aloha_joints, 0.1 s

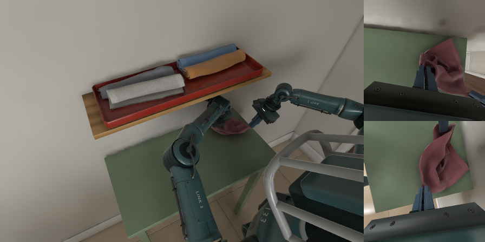R joints 104 62 -103 99 -72 69 -58, 493 -260 79, 15 34 -93, 99 0 16, 2. L joints 106 -5 -112 60 106 -61 53, 573 -107 79, 29 -20 -94, -19 -97 15, 5. Torso joints 250. Base. Camera 53 316 836, 60 -29 -75, -44 -90 -1
[1.847, -0.096, -1.946, 1.042, 1.846, -1.061, 0.931, 0.04, 1.817, 1.084, -1.804, 1.736, -1.259, 1.205, -1.008, 0.02, 0.250, 0.000, 0.000, 0.000]

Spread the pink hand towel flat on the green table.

[1.846, -0.094, -1.944, 1.042, 1.846, -1.061, 0.921, 0.04, 1.814, 1.083, -1.805, 1.738, -1.261, 1.202, -1.006, 0.03, 0.250, 0.000, 0.000, 0.000]
